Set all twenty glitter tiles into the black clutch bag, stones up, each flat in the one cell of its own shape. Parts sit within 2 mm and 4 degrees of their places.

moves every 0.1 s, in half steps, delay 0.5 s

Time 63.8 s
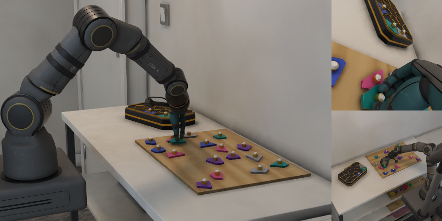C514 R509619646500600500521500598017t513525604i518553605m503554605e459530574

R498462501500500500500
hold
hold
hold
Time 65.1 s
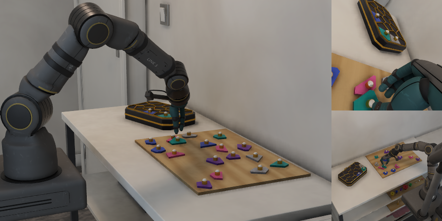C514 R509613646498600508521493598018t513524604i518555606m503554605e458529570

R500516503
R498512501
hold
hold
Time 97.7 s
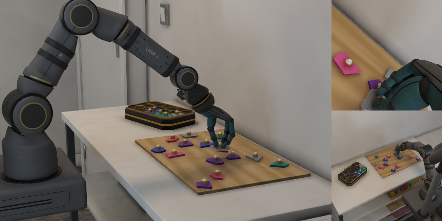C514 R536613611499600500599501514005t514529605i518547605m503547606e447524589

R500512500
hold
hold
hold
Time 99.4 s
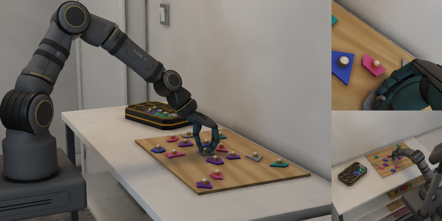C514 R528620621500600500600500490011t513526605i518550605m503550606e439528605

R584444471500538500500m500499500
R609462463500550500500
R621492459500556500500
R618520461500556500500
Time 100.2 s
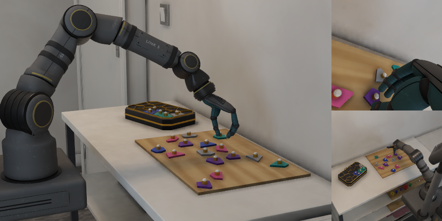C514 R546607615500600500593500462018t513524605i518554605m504554606e448535607

R513508494
hold
R502500499500500500500
hold
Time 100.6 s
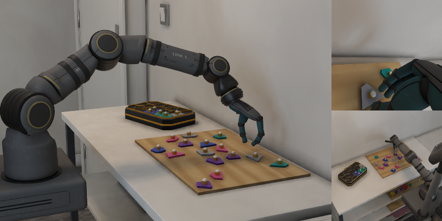C514 R561613610499600500580501441018t513524605i518554605m504554606e463551608

hold
hold
R502512496
R502522496
R502530496
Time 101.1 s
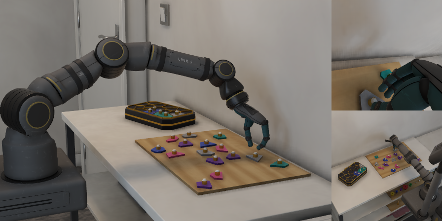C514 R562614609500600500579500439018t513524605i518554605m504554606e464553607

R502528499
R502524499
R502518499
hold
hold
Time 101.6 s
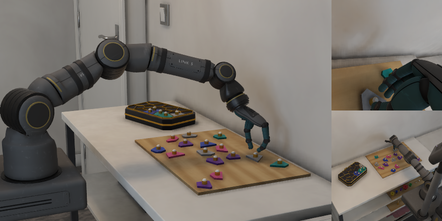C514 R562616609500600500579500439018t513524605i518554605m504554606e465554608

hold
Rt499506500i500496501m500494500
hold
Rt500507500i500495500m500494500
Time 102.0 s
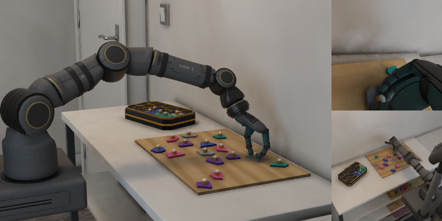C514 R563620609500600500579500439018t513524605i518554605m504554606e465556608

Rt500507499i500492499m500494499
Rt500501499i500492499m500499499
Rt500501499
Rt500507498i499498499m500497499
Rt501511497i499497498m500496499
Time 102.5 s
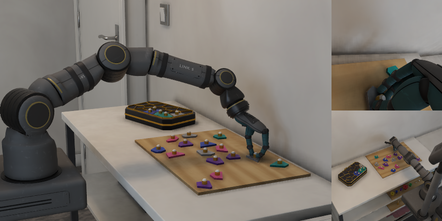C514 R563620609500600500579500439010t512528605i518551606m504550606e465556608

R500496500
R499486498
R500470503500496500500
R496454508500486500500t500506498i499497499
R492444519500472500500
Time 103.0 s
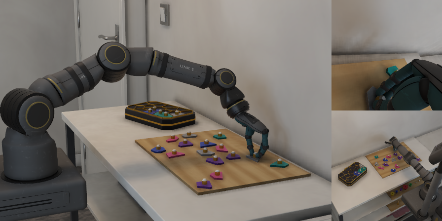C514 R563620609500600500579500439006t512528605i518546606m503548606e465556608

R490434532500458500500
R486438543500442500500i500497499
R483450552500430500500
R481468556500422500500
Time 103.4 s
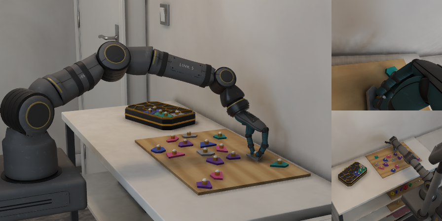C514 R563617609500600500580500439005t513530605i518547605m503549606e464554607

R479482560500418500500
R481492562502418499500t500507498
R481496562503416500500t500508498i500496498
R481506562501416502500t500509498m500495498
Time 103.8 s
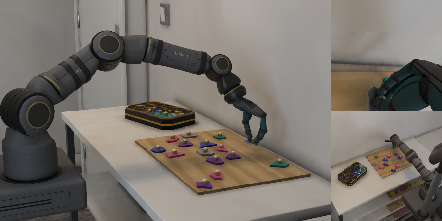C514 R561607615500600500592500461006t513529605i518547606m503548606e460544605

R479520560500416500500
R479536560500416500500
R481546562503416500500m501495498
R482548558503420500500
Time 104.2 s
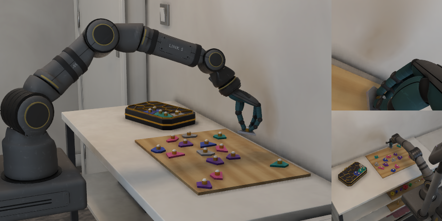C514 R557605625500600499600500506006t513529605i518547605m503548606e459537598

R485546551503430500500
R486538540503444500500
R490532529503458500500
R494524518503474500500
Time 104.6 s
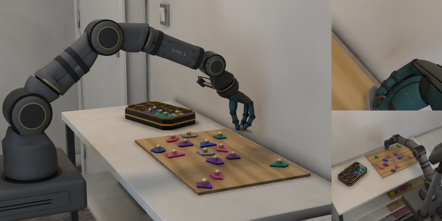C514 R554608635500600499586501551005t513530605i518546605m503548606e465539590

R498520510501486502500
R498516504
R500514500
hold
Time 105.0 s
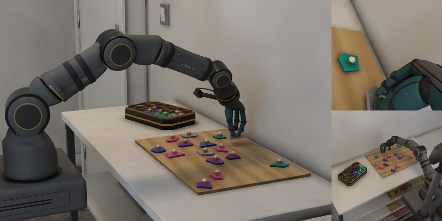C514 R551615643500600499560500580005t513530605i518546605m503549606e471547587

hold
hold
Rt500506498i499498499m500496498
Rt500502500i500499500m500499500
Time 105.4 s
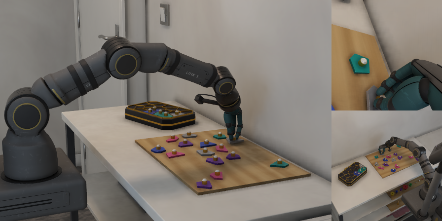C514 R551619645500600500553500585005t513530605i518546605m503549606e473550587

Rt500499500i500501500m500501500
Rt500499500i500501500m500502500
Rt500498500i500502500m500502500
R500496500t500498500i500503500m500503500
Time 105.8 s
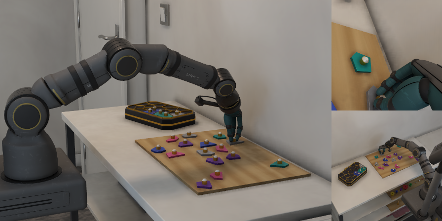C514 R551620645500600500553500585005t513530605i518546605m503548606e473550587

R500484500t500494500i500506500m500506500
R500468497t500495499i500506500
R506458485500506500500t500497499i500504500m500503499
R515452470500512500500m500500499
R527446447500520500500t500501500i499500500
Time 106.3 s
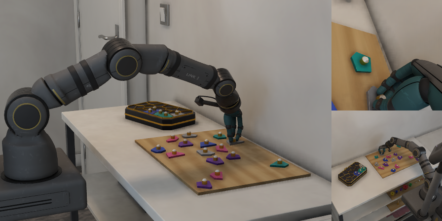C514 R551620645500600500553500585009t513528605i518548605m503550606e473550587

R538440426500528500500
R549448404500538500500
R554462389500544500500
R559478383500548500500
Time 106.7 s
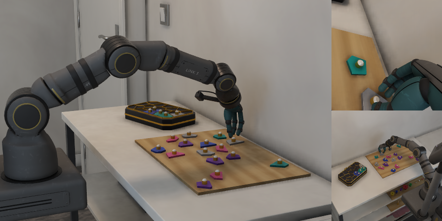C514 R551614643500600500555500584019t513524604i518554605m503555605e472548586

R561492378500548500500
R561512378500548500500
R560530380499548498500
R554540392499544498500
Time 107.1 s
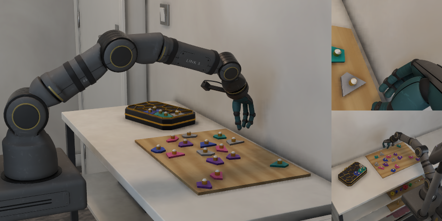C514 R559606630500600500570500572018t513524605i517554605m503555605e470544582

R547540405499538498500
R535534428500528500500
R524526450500520500500
R514516473
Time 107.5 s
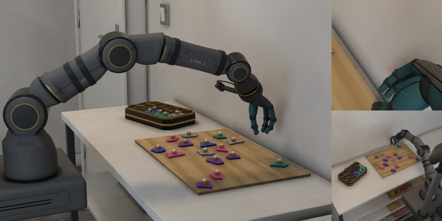C514 R569606610500600501587500550018t513525605i517554605m503555605e472546579

hold
R502502496499502498500
hold
hold
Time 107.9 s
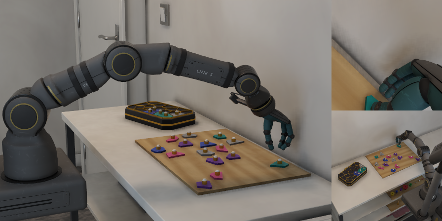C514 R575612597500600501594500533018t513525605i517554605m503555605e475551577

R500498500
R500504500
R500516500
R500528500
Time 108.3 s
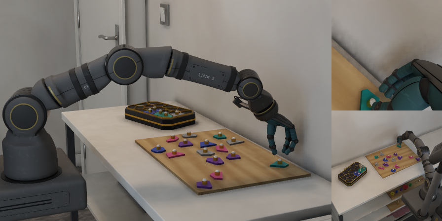C514 R576614595500600500595500531018t513525605i517554605m503555605e475552576

R500532500
R499528498
R499520498
R500512500
R500506500
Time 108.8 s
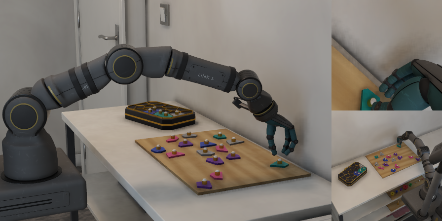C514 R576615595500600500595500531018t513525605i517554605m503555605e476552577

hold
hold
Rt500505500i500496500m500495500
R500500500
